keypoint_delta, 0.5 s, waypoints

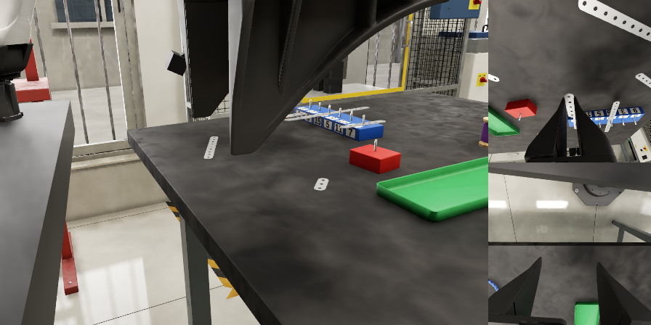R -15 50 223, -1 100 2, -35 -2 94, 75. L 39 124 560, 40 90 20, -43 0 90, 11. Camera 186, -1 34 94, 100 2 0

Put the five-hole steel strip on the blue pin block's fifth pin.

R500500500500500500499500500 L572496587508498498504498507
